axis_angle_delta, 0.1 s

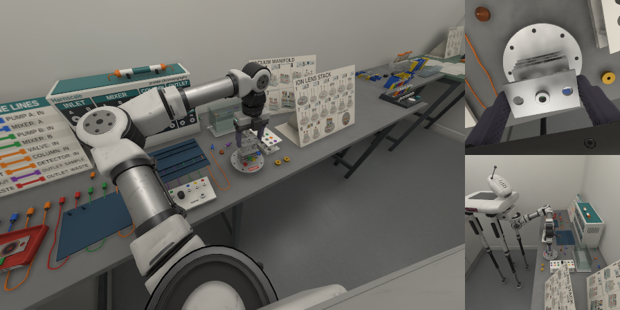R 660 -198 127, 0 0 -100, 15 -99 0, 75. Base. Camera 248 -21 505, 67 -18 -72, -26 -96 0

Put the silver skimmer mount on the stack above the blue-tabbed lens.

position: 0.0 0.0 -0.4; rotation: -0.32 0.94 0.05 0.9; gripper: 6.5
base: 0.0 0.0 0.0
